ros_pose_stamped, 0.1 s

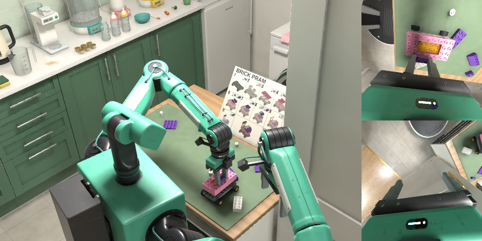R 363 -293 352, 0 0 -100, 30 96 0, 110. L 445 71 116, 0 -1 -100, 98 18 0, 30. Base. Camera -309 -966 1314, 41 70 -58, 83 -55 -8
right_pose: {position: {x: 0.3635, y: -0.2931, z: 0.3519}, orientation: {x: 0.150, y: 0.989, z: 0.000, w: 0.000}}
right_gripper: {position: 0.1100}
left_pose: {position: {x: 0.4446, y: 0.0711, z: 0.1159}, orientation: {x: 0.640, y: 0.768, z: -0.003, w: 0.003}}
left_gripper: {position: 0.0303}
base: {forward: 0.0000, left: 0.0000, turn_left: 0.000}

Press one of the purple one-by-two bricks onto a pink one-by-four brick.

right_pose: {position: {x: 0.3637, y: -0.2928, z: 0.3519}, orientation: {x: 0.150, y: 0.989, z: 0.000, w: 0.000}}
left_pose: {position: {x: 0.4447, y: 0.0714, z: 0.1109}, orientation: {x: 0.634, y: 0.773, z: -0.006, w: 0.005}}
left_gripper: {position: 0.0206}
base: {forward: 0.0001, left: -0.0001, turn_left: 0.000}
